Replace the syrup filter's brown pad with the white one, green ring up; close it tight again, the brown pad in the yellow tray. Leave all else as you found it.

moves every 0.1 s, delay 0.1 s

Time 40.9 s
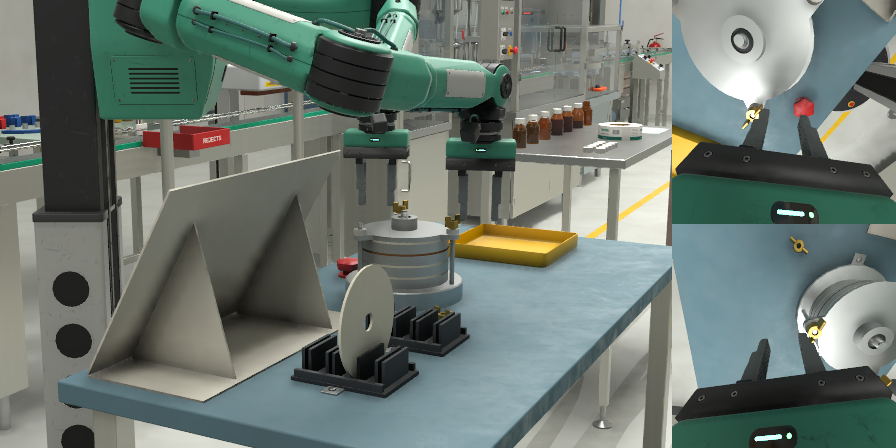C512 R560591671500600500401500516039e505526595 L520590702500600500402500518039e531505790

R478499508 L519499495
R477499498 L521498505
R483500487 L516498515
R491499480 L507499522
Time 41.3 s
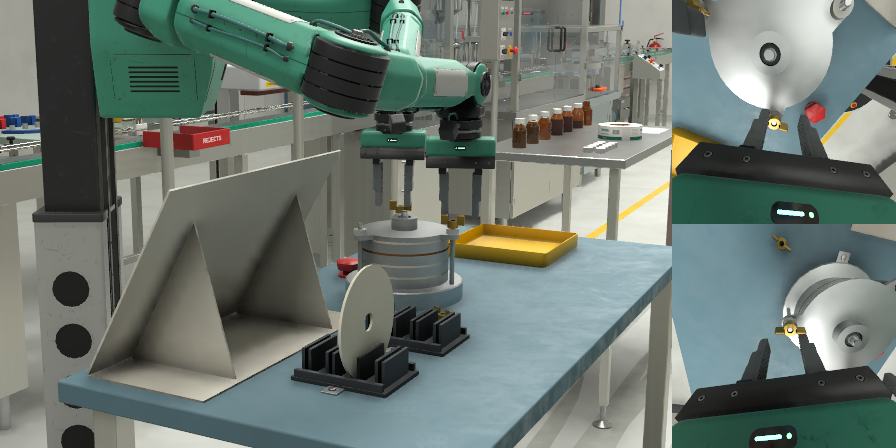C512 R552590671501600500401501516039e502526593 L529590701499600500402499518039e531506790

R502499478 L497499524
R512499482 L487499520
R519498493 L480499510
R521498503 L477499499
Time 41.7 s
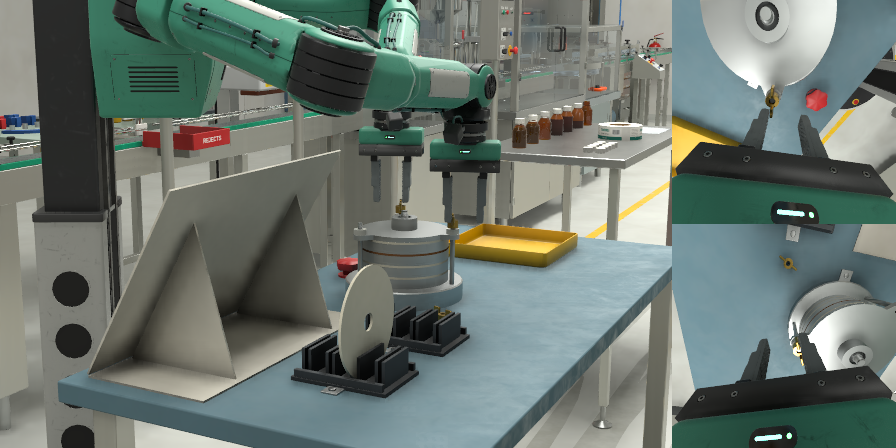C512 R554591664500600500401500516040e499525589 L526590709500600500402501518040e531505796

R516498514 L481500488
R507498521 L490500480
R497499524 L500499478
R488499522 L508498480e501499481
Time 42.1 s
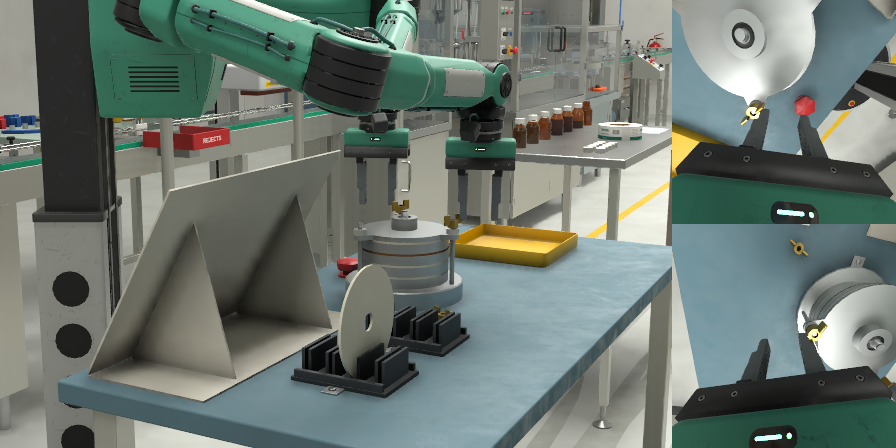C512 R560590670500600500401500516039e504526595 L521590703500600500402500518039e531506791

R480499512 L517498490e500498491
R476498501 L521498501
R481499490 L517499513
R490500481 L509500522
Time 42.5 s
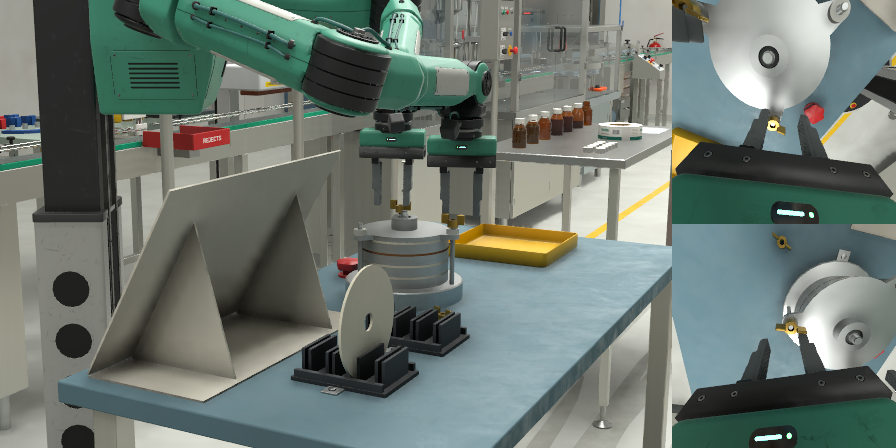C512 R552590673500600500401500516039e504526595 L528590700499600500402499518039e531506787

R500499477 L500499525
R508499479 L491499523
R517498488 L482499513
R521498500 L477499502
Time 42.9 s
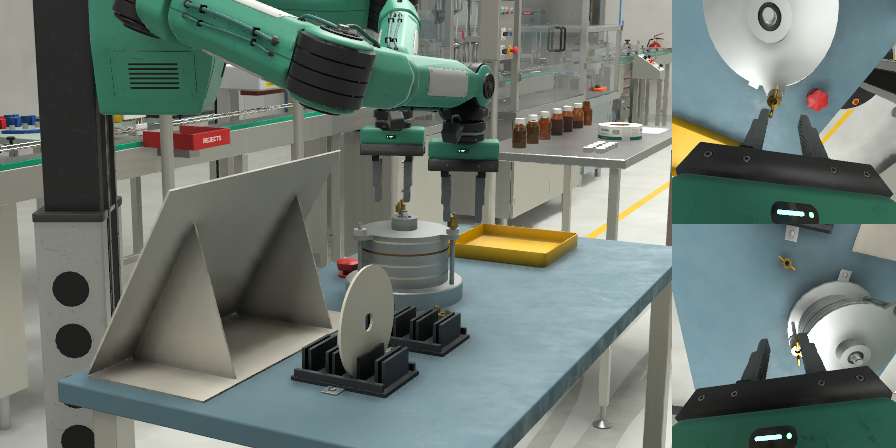C512 R554590664500600500401500516040e499525589 L527590709500600500402500518040e531505796

R518498512 L480499491
R510498520 L487499481e503500478
R500498524e514504515 L497499477
R492498524 L505498478
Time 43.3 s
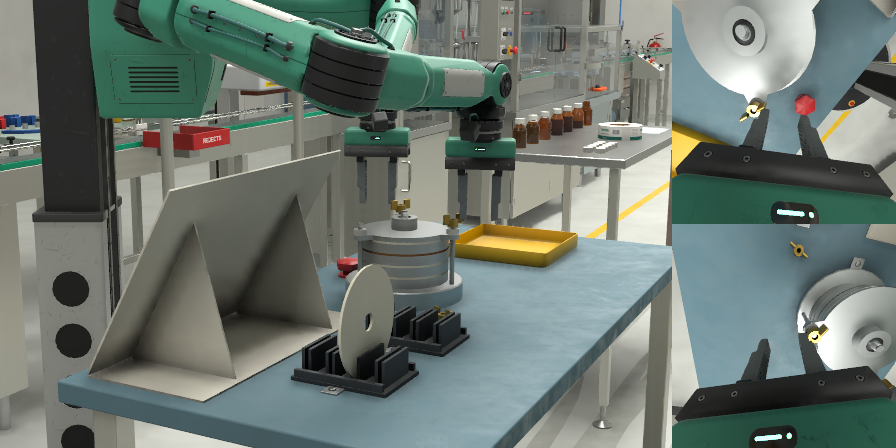C512 R560590671500600500401500516039e505527596 L521590702500600500402500518039e531505789

R483498515 L515498486
R476500504 L520500498
R479499493 L518499510
R487499482 L511499520
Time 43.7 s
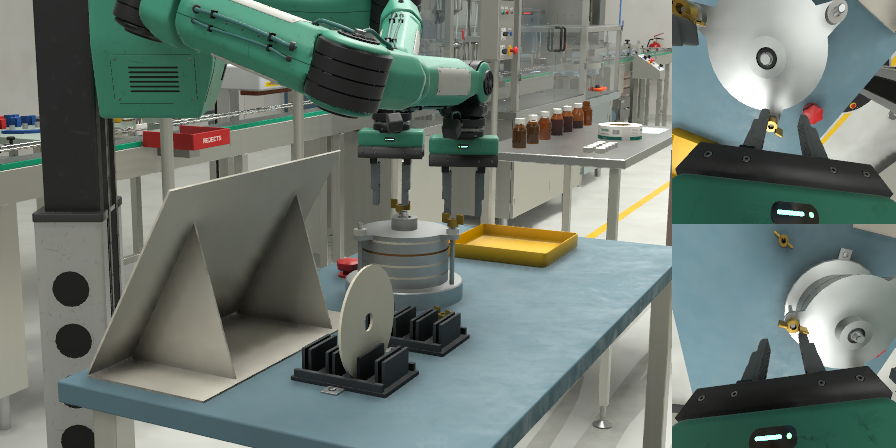C512 R553590673501600500401501516039e505526595 L527589699500600500402499518039e531506787

R496499478 L503499525
R504499478 L495499525
R514499486 L484499516
R521498496 L477499506
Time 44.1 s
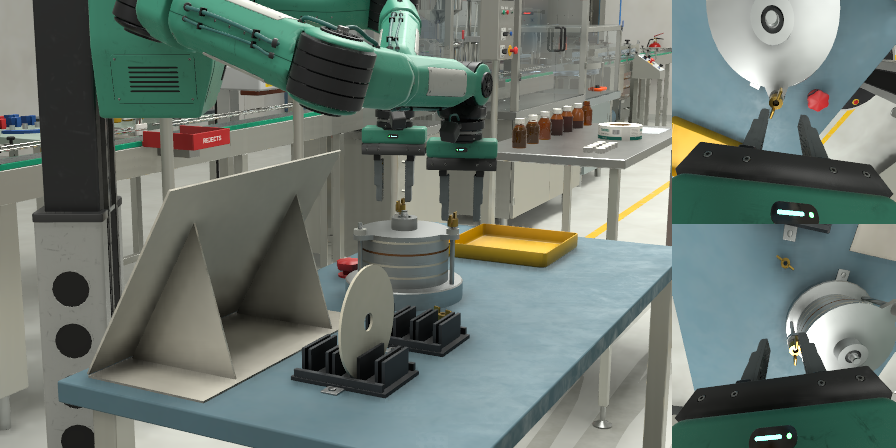C512 R553590664500600500401500516039e499525589 L528589708500600500402500518040e531505796

R520498508 L479499493
R512499520 L486499482
R503499525 L494499477e502500476
R496498525 L500499477e501502476
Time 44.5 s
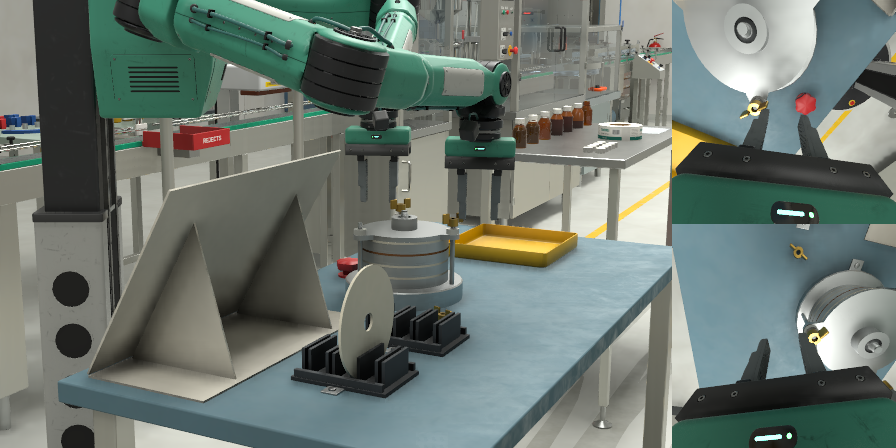C512 R560590670500600500401500516039e505526595 L521589703500600500402500518039e531505790

R485498517 L511499484e500504485
R477499507 L520499495e500502497
R480499494 L518499508
R487499485 L511499517
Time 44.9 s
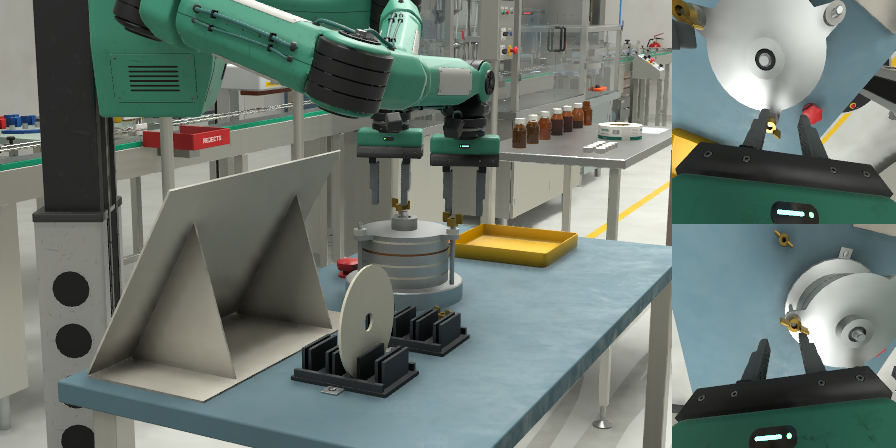C512 R553590674500600500401500516039e505527596 L527589699500600500402500518040e531506786

R490498490 L508498513
R491499498 L507499504
R495499501
hold
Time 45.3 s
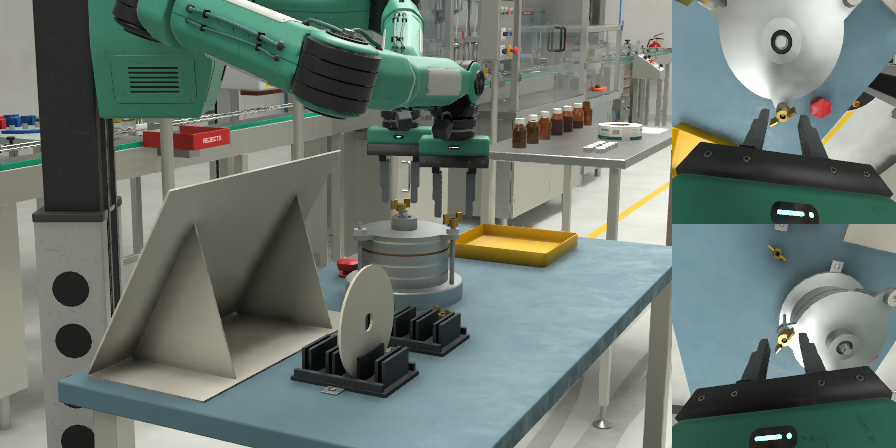C512 R550590670500600500401500516039e501526591 L531589703500600500402500518040e531506791

hold
hold
R498498501500500500461 L499499502500500500460
hold
R499499501
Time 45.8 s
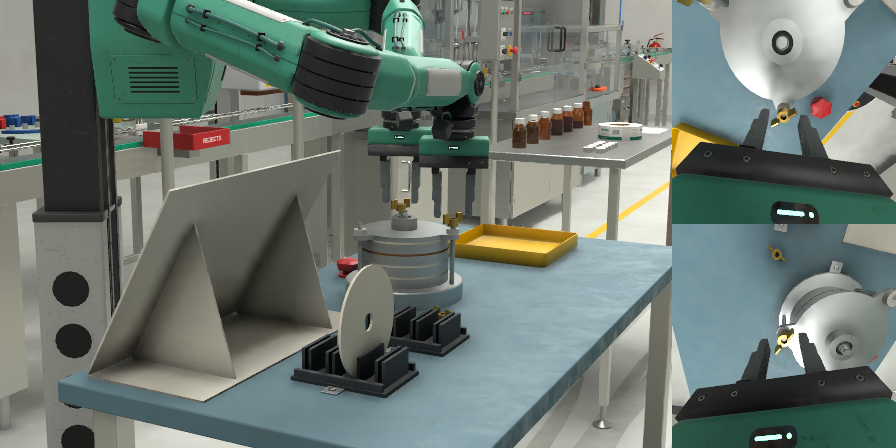C512 R550590670500600500401500516039e501526591 L531589703500600500402500518036e531506791

hold
hold
hold
hold
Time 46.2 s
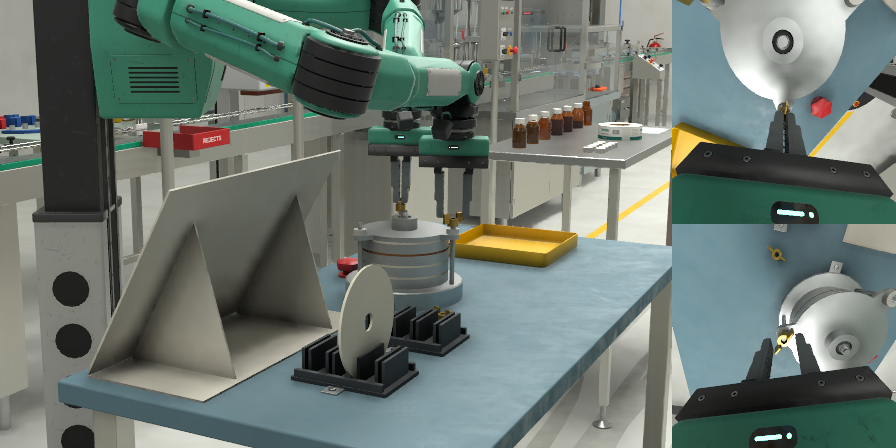C512 R550590670500600500401500516020e501526591 L531589703500600500402500518003e531506791

hold
hold
hold
R499497501 L499498501
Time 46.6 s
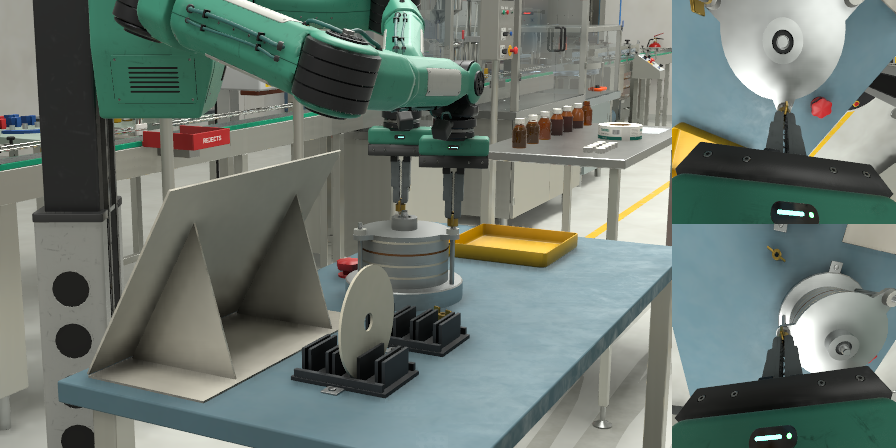C512 R550590670500600500401500516003e501526591 L531589703500600500402500518003e531506791

R499496501 L499496501
hold
R499498501
hold
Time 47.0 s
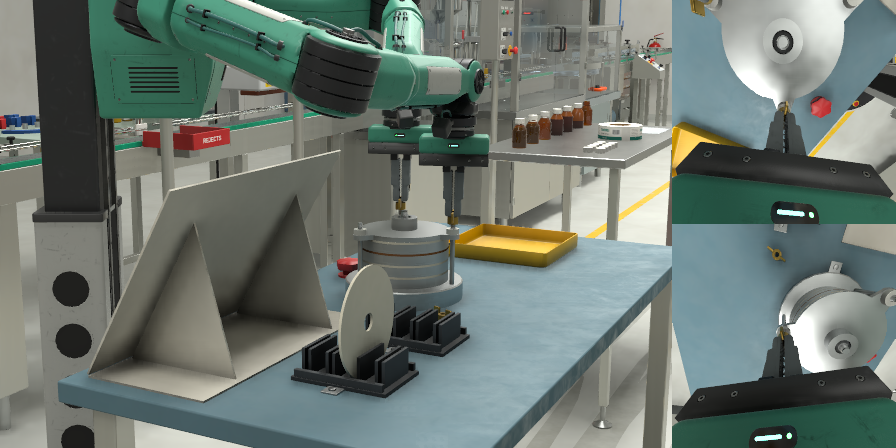C512 R550589670500600500401500516003e501526591 L531588703500600500402500518003e531505791

hold
R501489502500501500500 L499491501
R504480503500503500500 L499483502500499499500
R513479505500505500500 L499480508500498499500
R524483508500506500500 L499481514500497500500
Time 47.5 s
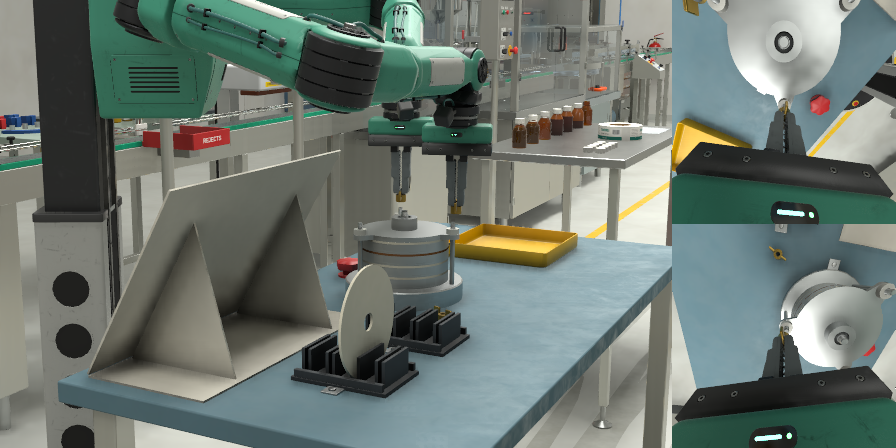C512 R551584670500600500402500519003e502525591 L531584703501600500401501517003e531503792

R539489513500508500500 L500490524500495501500e498493522
R550498516499511500500 L501501532500495501500e496496527
R555508518499512499500 L501516530500495500500
R553517517500512499500 L500528522500494500500
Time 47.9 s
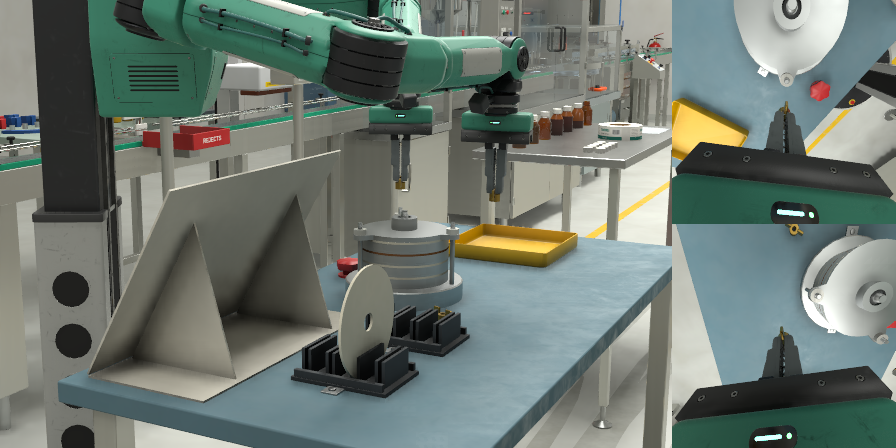C512 R574582677499600500406499535003e514524606 L531583715500600500400500509003e530501804

R545528513500512499500 L499537514500494500500
R536539510500512499500 L498544510500494500500
R529546508500511498500 L498546509500494499500
R524548507499510498500 L499545509500494499500e497526500
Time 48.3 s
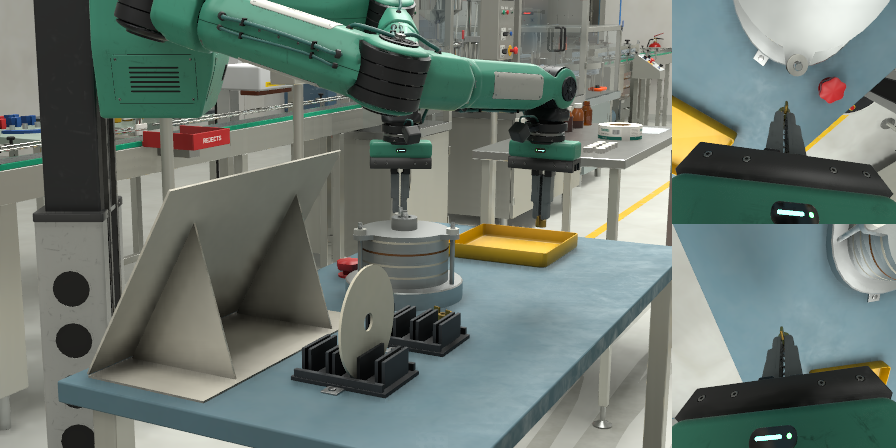C512 R590595682499600500413499550003e520528619 L532600720500600500400500501003e529509806

R520547506499510499500 L499539509500495500500e497522499
R517543506500509499500 L499531507500496500500e497519500
R512533504500506499500 L499523505500497499500e497516500
R506523502500504499500 L499516502e498511499
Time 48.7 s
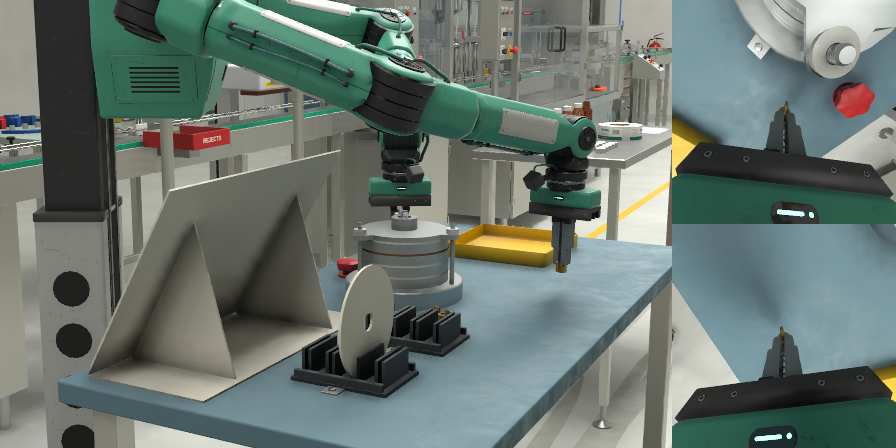C512 R599615685499600500421499561003e522537635 L532616723500600500400500494003e527519806

R502516500 L499512501500499500500e499507498
R499513500 L498510500
R499507500 L499505500
R499502500 L499501500
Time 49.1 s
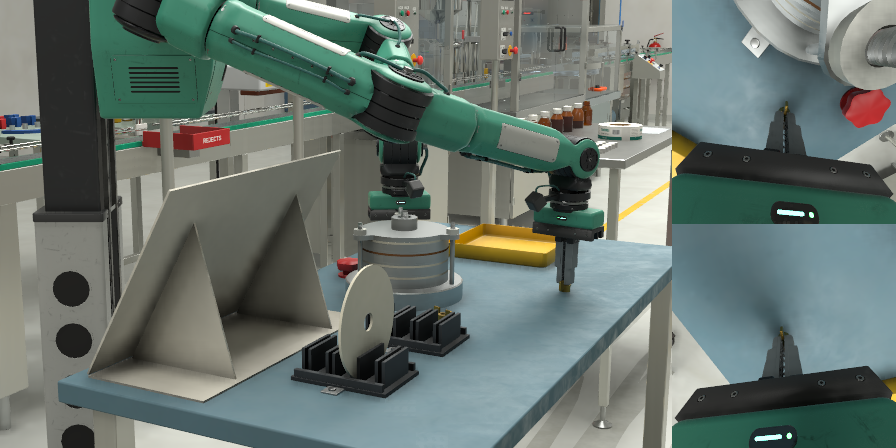C512 R601622685500600500423499563003e522541641 L532621724500600500400500492003e527523805

hold
hold
R499501500500500500540 L499501500500500500540
R499501500500500500540 L499501500500500500540
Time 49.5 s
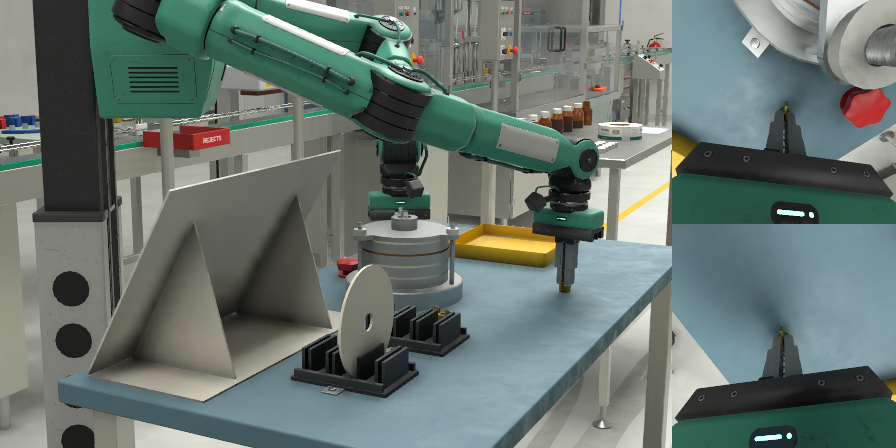C512 R601622685500600500423500563003e522541641 L532621724500600500400500492005e527523805

R499501500500500500540 L499501500500500500540
R498498500500500500537 L499499500500500500540
hold
hold
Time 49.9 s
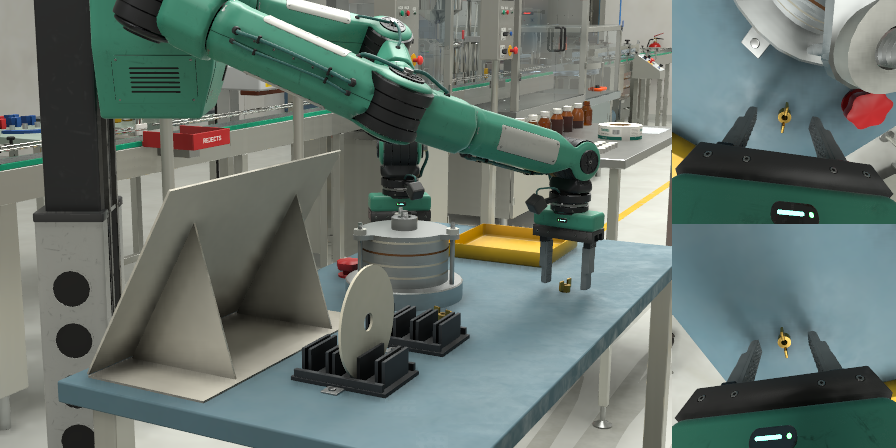C512 R601622685500600500422499563064e522541641 L532622724500600500400500492077e527524805

R499493500 L499495500
R499484500 L500487500
R494472500500501499500 L500477502
R484460499500503500500 L500467504500501500500
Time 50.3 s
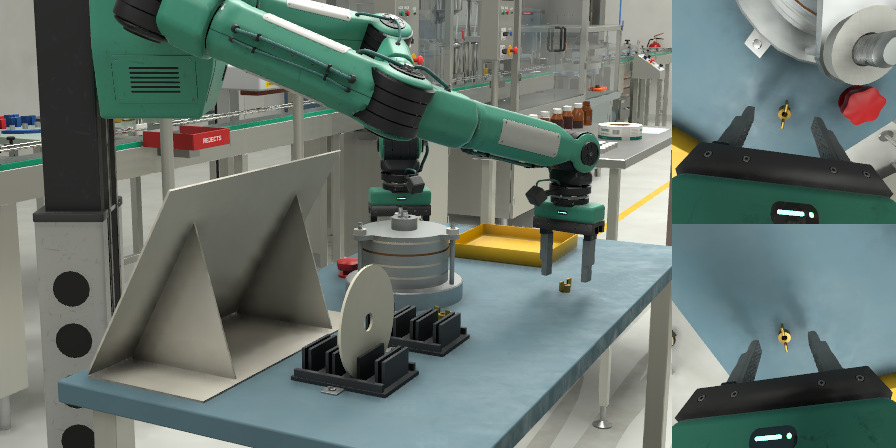C512 R601618685500600500423500563064e522539640 L532618724500600500400500492077e527522806

R472453498500505500500 L501459507500502500500
R462451499500506500500 L503453511500503500500e500468516
R453454499500507501500 L505453514500504500500
R448459498500509501500 L505459514500503500500
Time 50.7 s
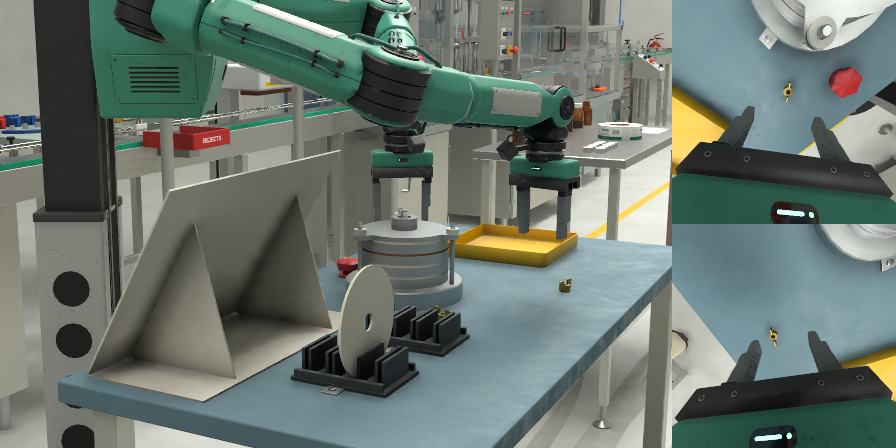C512 R587598684501600500428501569064e520532623 L533600727500600500400500496077e527511812

R444470497500509501500 L503468511500502500500
R441480498500508501500 L502477507500502500500
R439489498500508501500 L502486504
R438495497500508501500e482500475 L500494502
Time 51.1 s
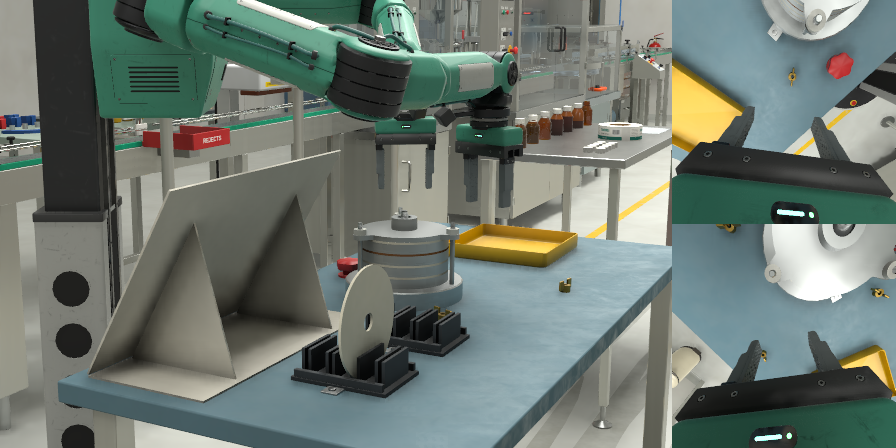C512 R562586683501600500437501578064e512529606 L535587732501600500400501499077e525502819

R439499497500507501500
R441500498500507502500
R451506498500506502500
R467515499500504501500
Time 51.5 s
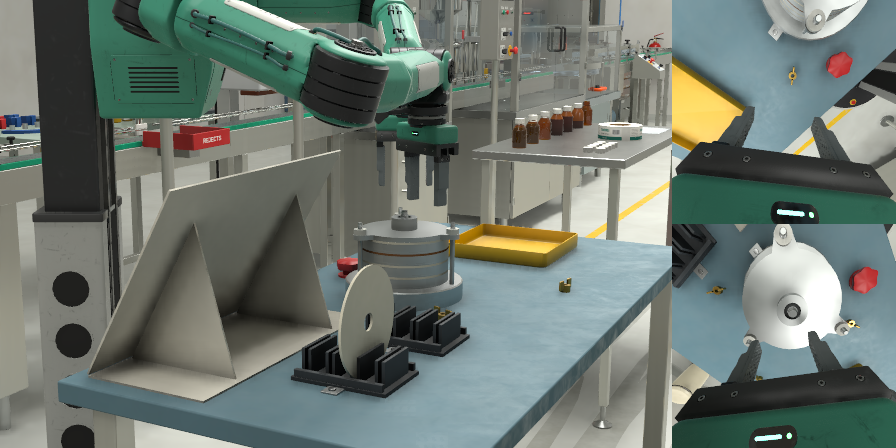C512 R535587681501600500447500585064e502531594 L535586732500600500400500499077e525501819

R481522500
R492522500
R497516501
hold
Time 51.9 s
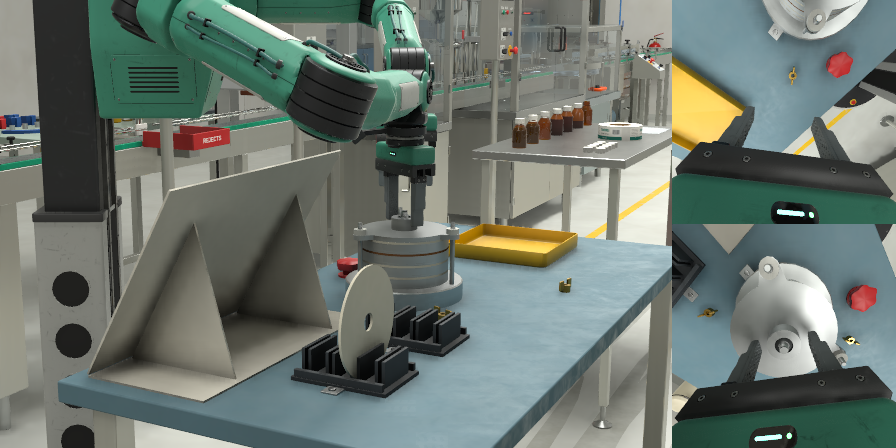C512 R530595681500600500448500586064e499535593 L535586732500600500400500499077e525501819

hold
R499499500
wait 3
L499500500
hold
hold
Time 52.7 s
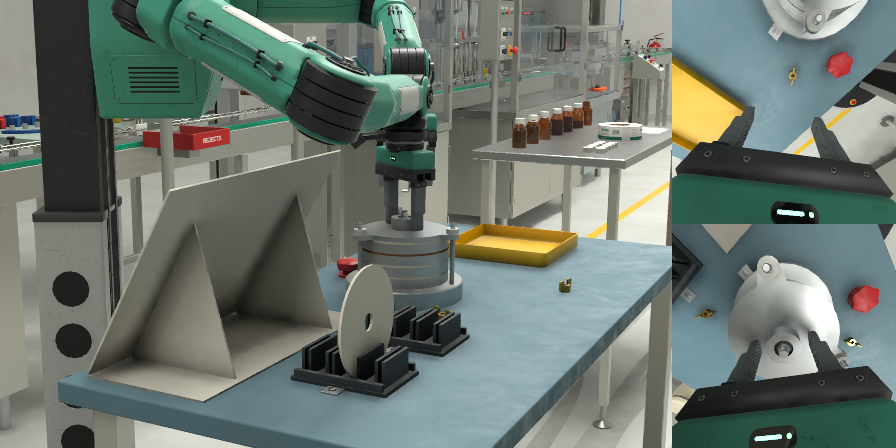C512 R530596681500600500448500586064e499535593 L535587732500600500400500499077e525501819

hold
R499499501500500500460
R499499501500500500460
R499499501500500500460
R499499501500500500460
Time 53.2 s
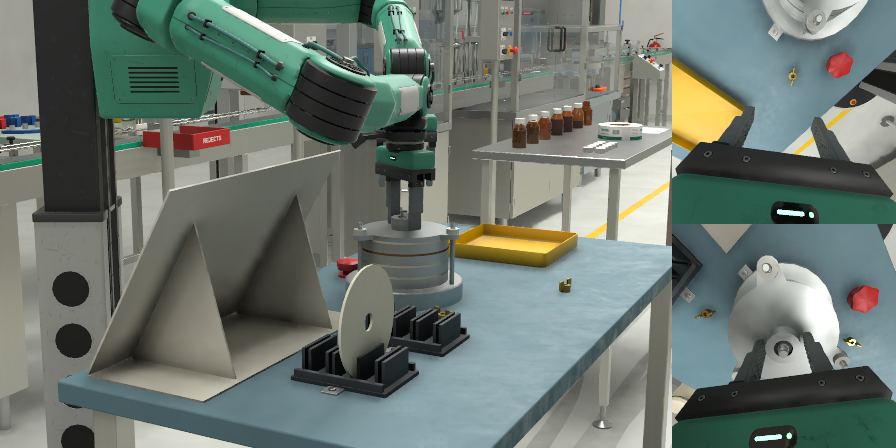C512 R530596681500600500448500586043e499535593 L535587732500600500400500499077e525501819

R499499501500500500490
R499499501500500500490
R499499501500500500490
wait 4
R499495501
R499491501
R499483501
R499476501
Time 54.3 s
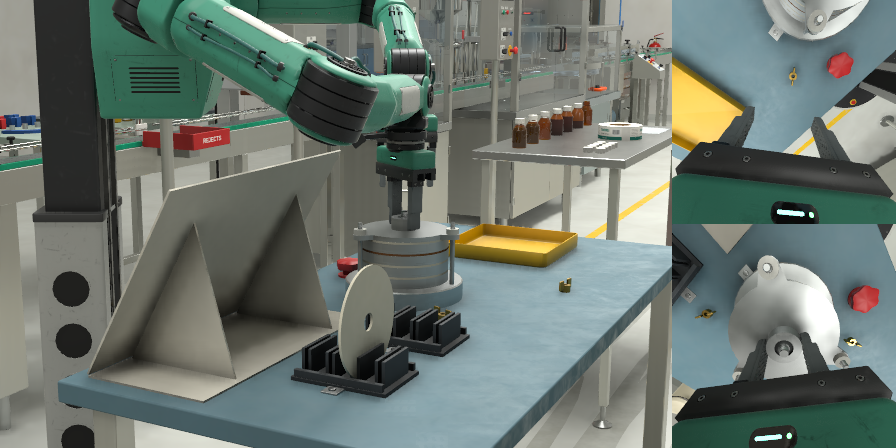C512 R530595681499600500448499586043e499535593 L535587732500600500400500499077e525501819

R498475501
R498473501
R500475501
R500480502
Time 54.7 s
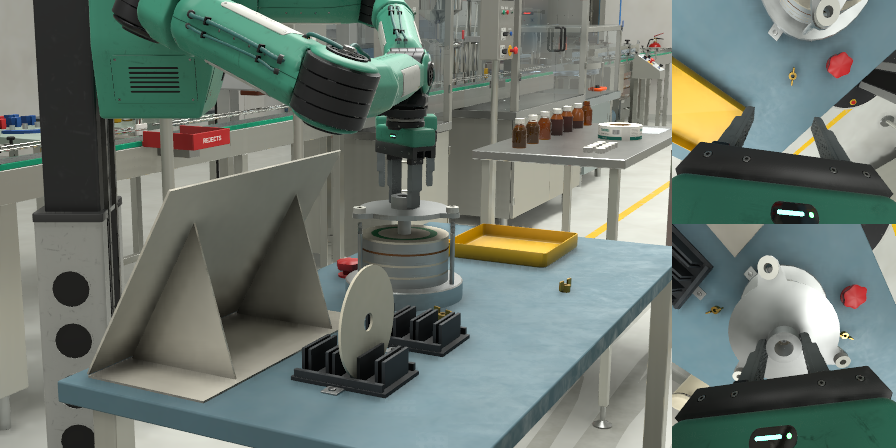C512 R530584680500600500448500586044e501531592 L535586732500600500400500499077e525501819

R499488501
R498493501
hold
hold
R502491499
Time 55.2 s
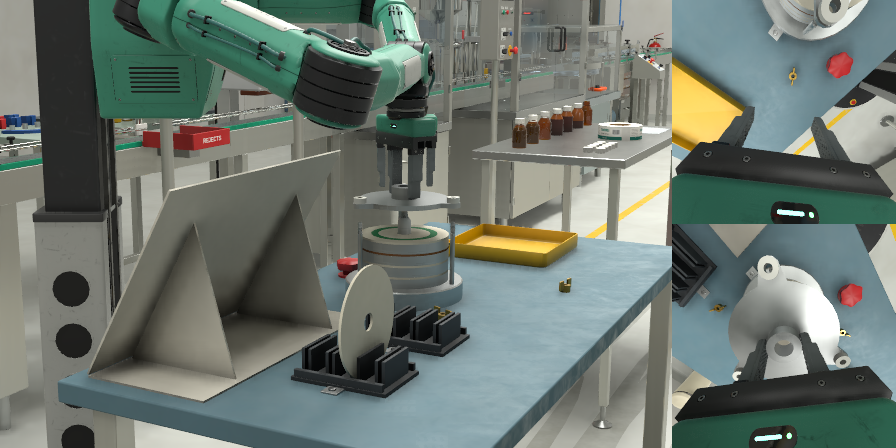C512 R530583680500600500448500586044e501530592 L535587732500600500400500499077e525501819

R507486497
R515485492
R522486487
R529485482
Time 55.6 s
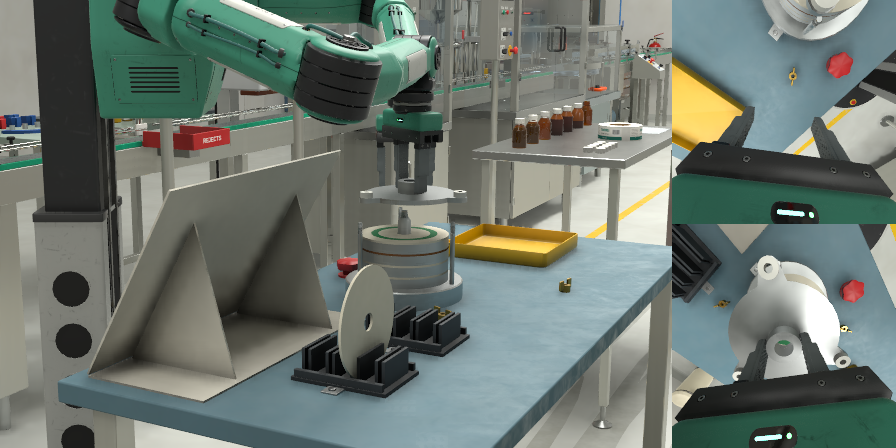C512 R534580679499600500448500586044e501528592 L535587732500600500400500499077e525501819

R534485479
R537487478500501499500e502488498
R538489478
R538491478
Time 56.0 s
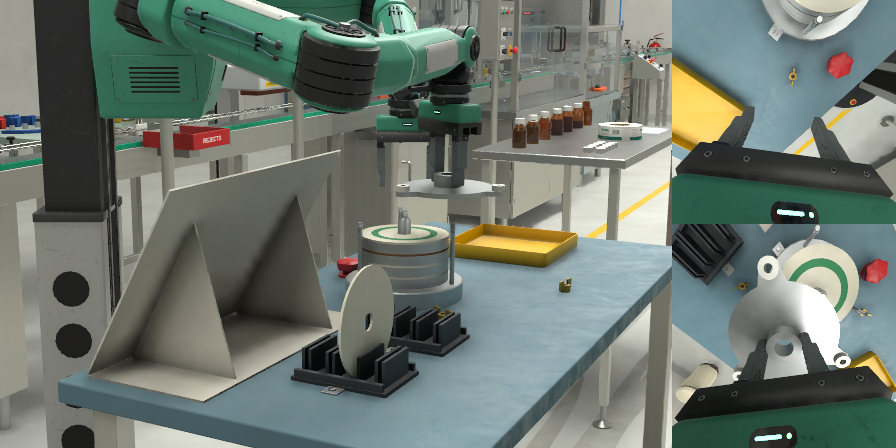C512 R552575668500600500449499586044e501523590 L535587731500600500400500499077e525501819

R538493478
R538496478
R536500479
R531506482
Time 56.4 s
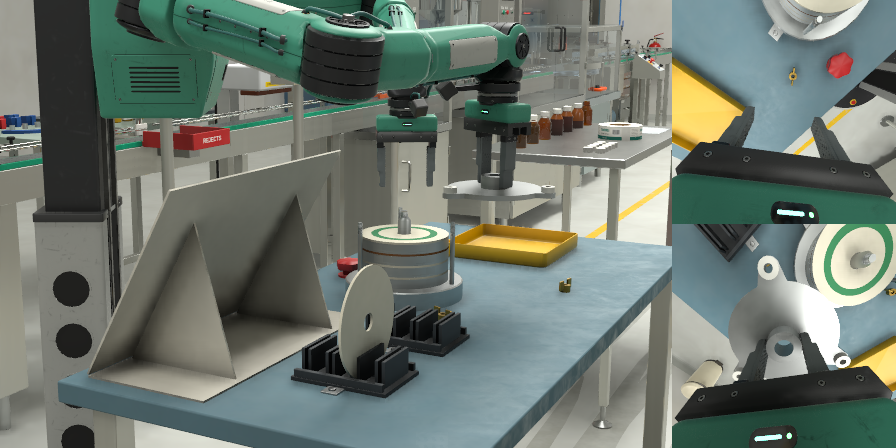C512 R567575659499600500449499586044e503522591 L535587731500600500400500499077e525501819

R525512486
R519521490
R513528493
R507535496
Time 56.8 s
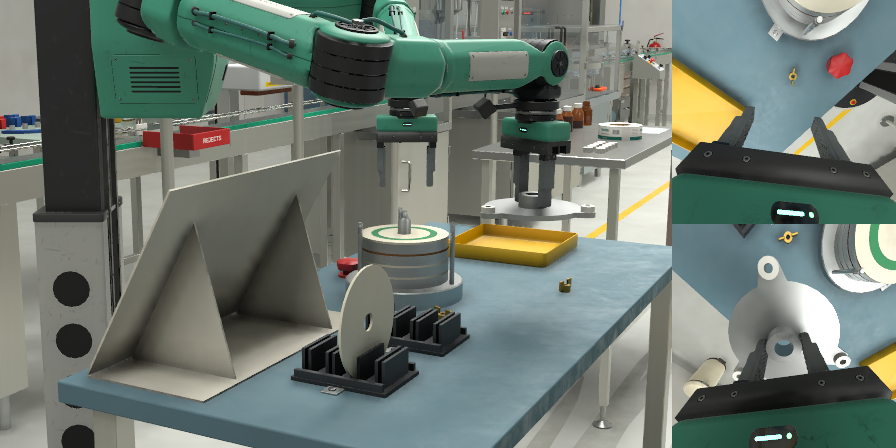C512 R580583652500600501449499586044e505524595 L535587731500600500400500499077e525501819

R503539498
R500541501
R500540501
R499536501
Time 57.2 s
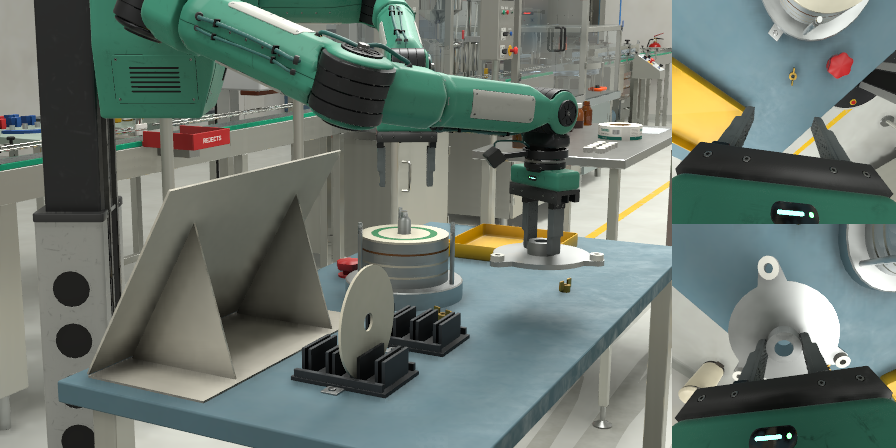C512 R583602650500600501449499586044e506532599 L535587731500600500400500499077e525501819

R499531501
R499522501
R498515502
R498510502
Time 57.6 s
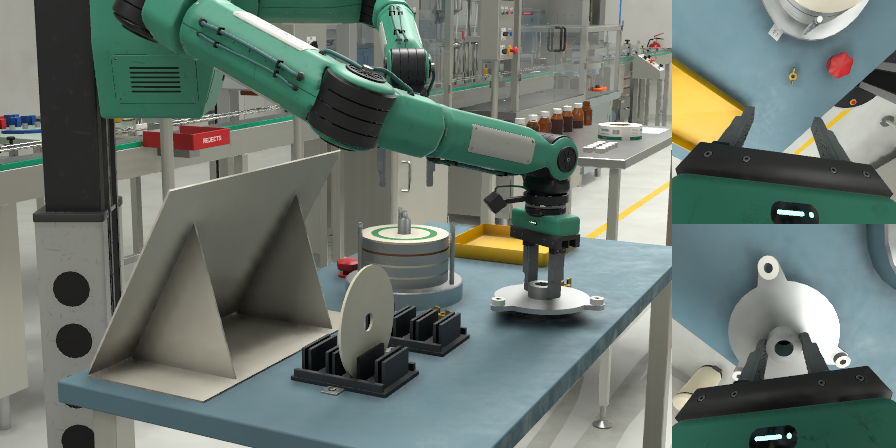C512 R583618650500600501449499586044e506538603 L535587731500600500400500499077e525501819

R498507501
R498501501
hold
hold
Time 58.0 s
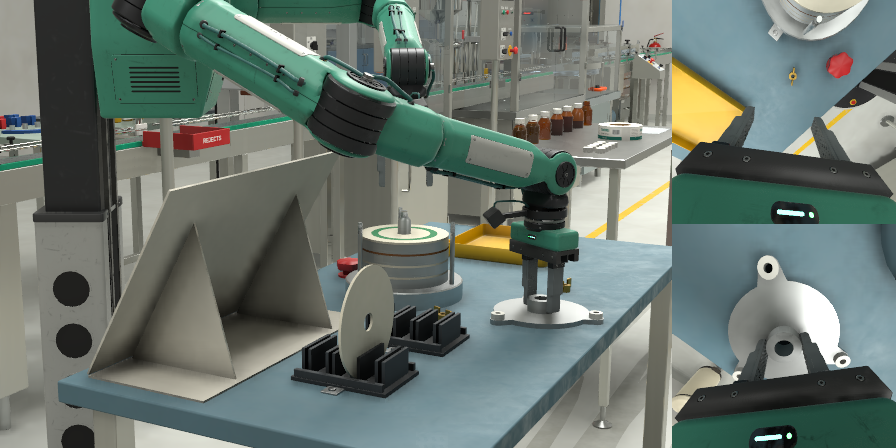C512 R583623650500600500449500586044e506540604 L535587731500600500400500499077e525501819

R498501501500500500533
hold
hold
hold
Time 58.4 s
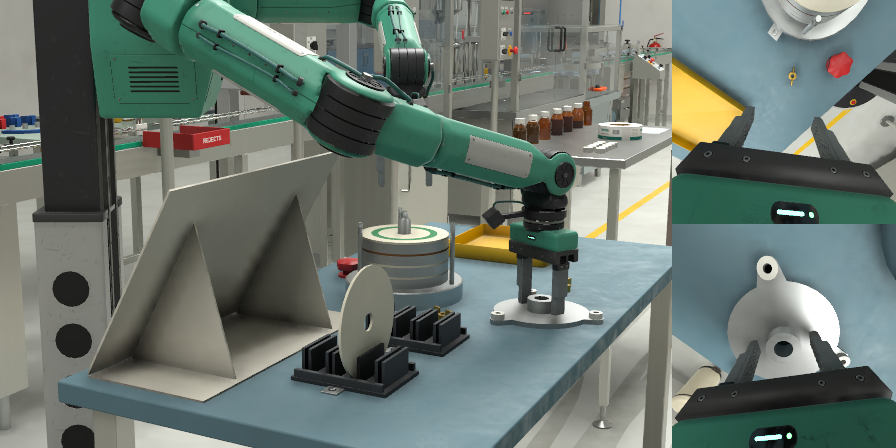C512 R583623650500600500449500586076e506541604 L535587732500600500400500499077e525501819

R499500501
hold
R498494501 L498498499
R498485500 L498498496
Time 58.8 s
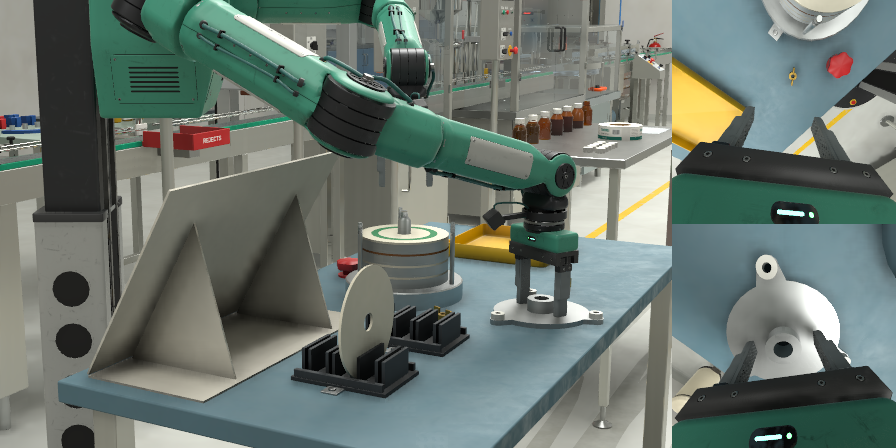C512 R583622650500600500449500586077e506541604 L535587731500600500400500499077e525501819

R494475498500505500500 L498499492
R485469494500515500500 L497500489
R473469489500527500500 L497499485
R461474484500539501500 L496499482
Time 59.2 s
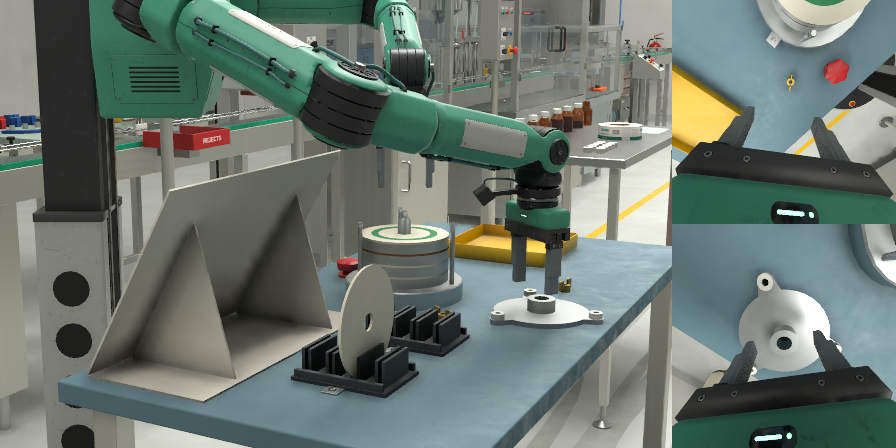C512 R577611648501600500470500595077e501536595 L534587726500600500400500500077e527502814

R455478484500546501500e471490467 L495499479e506500478
R454479487500548500500 L495499476
R454479495500548501500 L496498475
R456479505500548501500 L496499475
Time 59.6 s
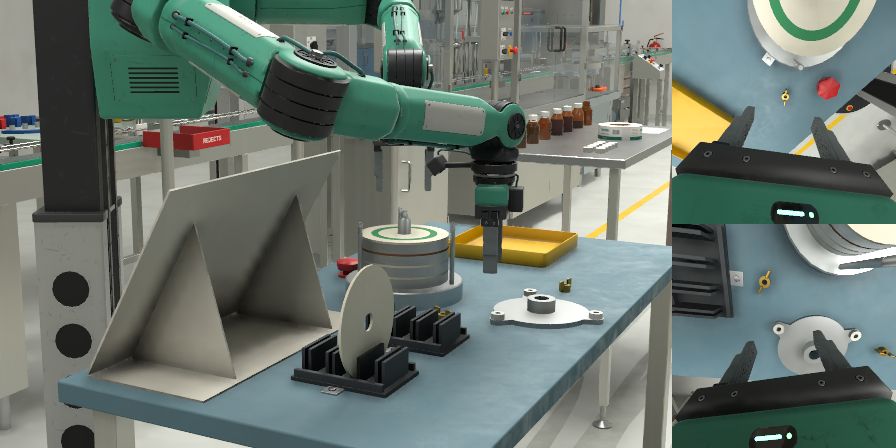C512 R560602642501600500532500595077e490532584 L533587717500600500400500499077e529502807

R459478515500548501500 L496499477
R460479524500548501500 L496499480
R462480529500546501500 L497499483
R465481531500543501500 L497499486
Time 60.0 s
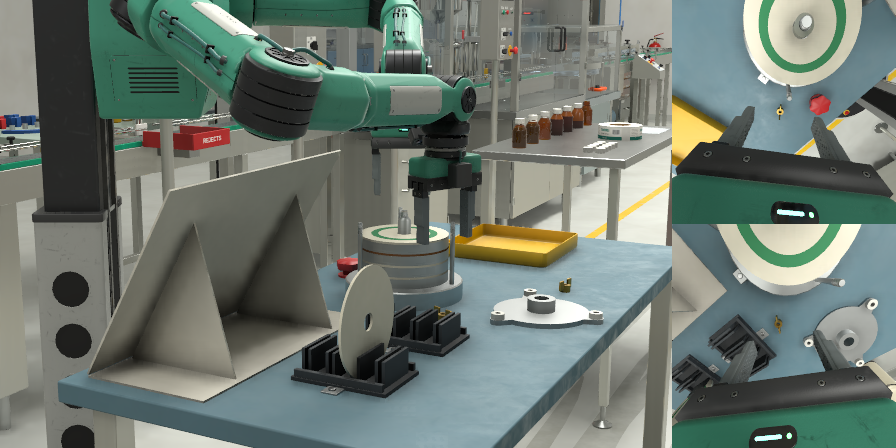C512 R540592651501600500591499542077e482532578 L532586706500600500400500499077e531504795

R472484528500536501500e505504504 L497499489
R479489520500526501500 L498499493
R487493513500516501500 L498499496
hold
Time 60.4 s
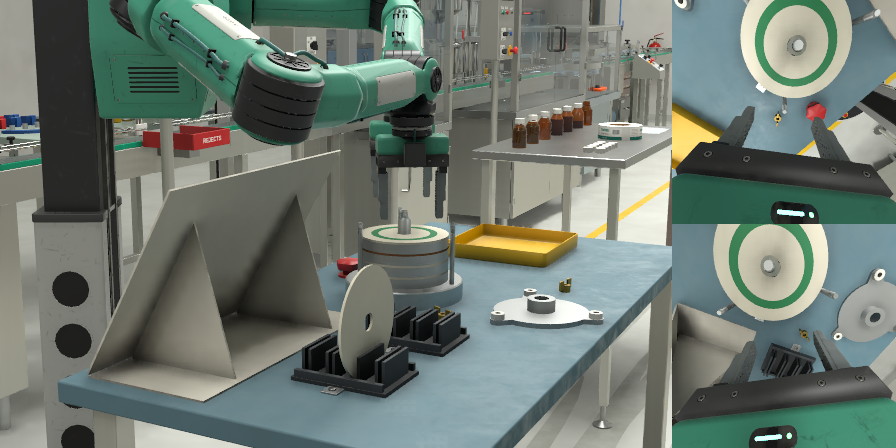C512 R531587659500600500600500503077e483533579 L531586702500600500400500499077e531505791

hold
R499499501
hold
L499499501
R499500501501500500500 L499501501
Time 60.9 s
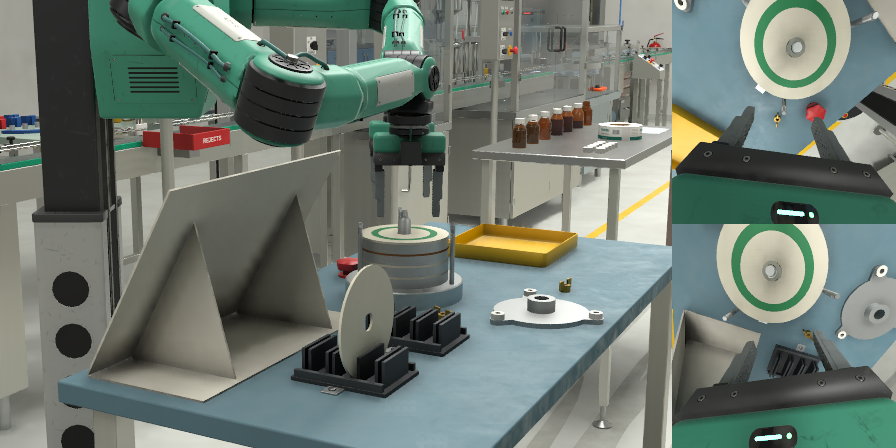C512 R530587659500600500600500501077e483534579 L531586702500600500400500499077e531505791

R499507502505500500500 L499508500495500500500e499507507
R499515502510500499500 L499515500490500500500e498513516
R499522502513500499500 L499521501487501500500
R498525502513500500500 L499524501486501500500
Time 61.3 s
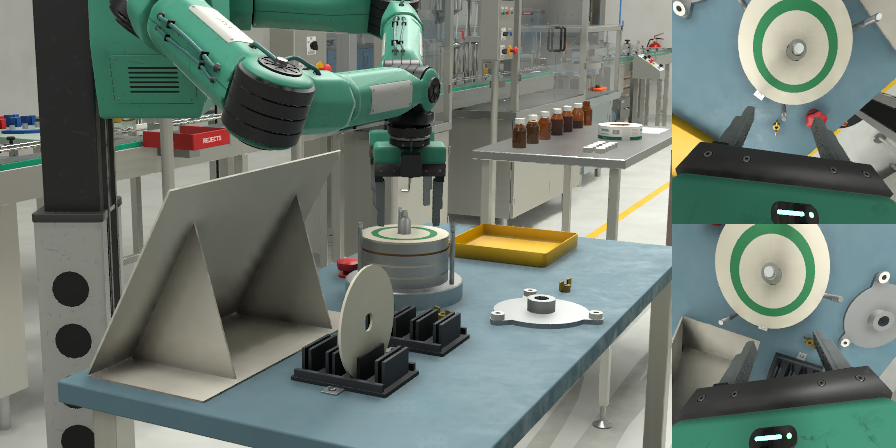C512 R530594660500599513600500501077e477535576 L531593701500599487400500500077e530510797

R499523502508500500500 L499523501491500500500
R499519502 L499520500
R499512504 L499513496
R499505507 L499505493
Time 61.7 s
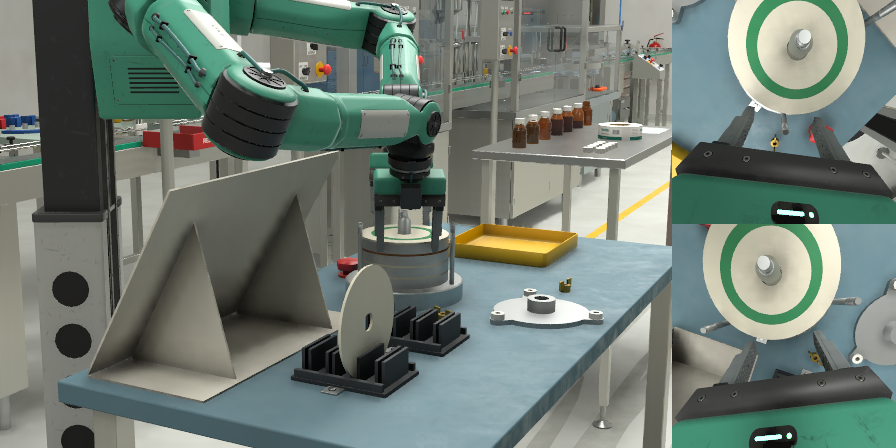C512 R530602660500598520600500501077e474537576 L531601701500598480400500500077e529517800

R498501509 L499500493
R498499509 L499499494
R499498508 L499499495
R499498510 L499499493
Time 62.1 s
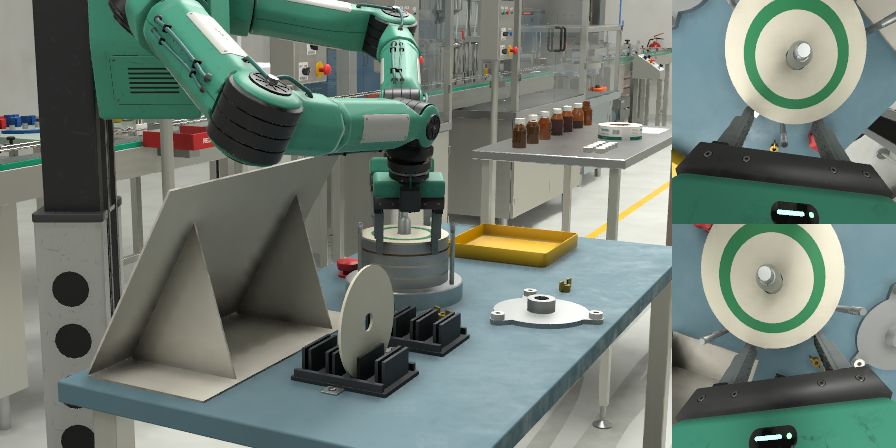C512 R530603663500598519600500500077e476539577 L531602699500598481400500500078e529518797

L499499492
hold
hold
R499498511e505496501
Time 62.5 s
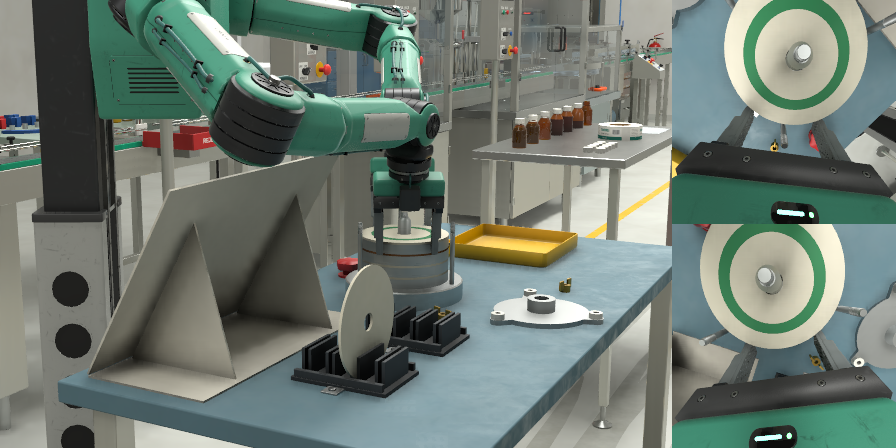C512 R530603663500598518600500500078e476540578 L531602699500598482400500500079e529518796

Re509488500
Re512482499
Re512481499
Re511481499
